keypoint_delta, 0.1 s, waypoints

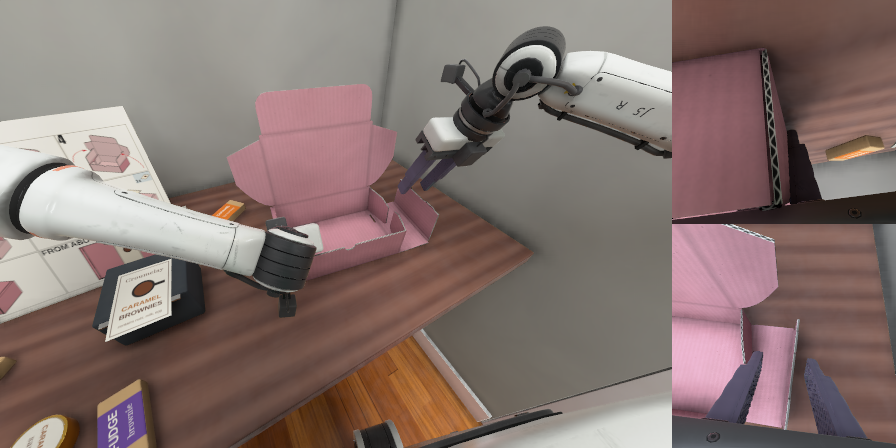R 177 278 425, -21 90 37, 94 8 33, 50. L -129 366 353, -27 62 74, -94 -1 -34, 9. Base. Head -13 43. Camera 387, 0 68 73, 100 0 0

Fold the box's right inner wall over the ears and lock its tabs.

R500566492480490506510494518 L501515497502490509485490503 B500500500 E501500
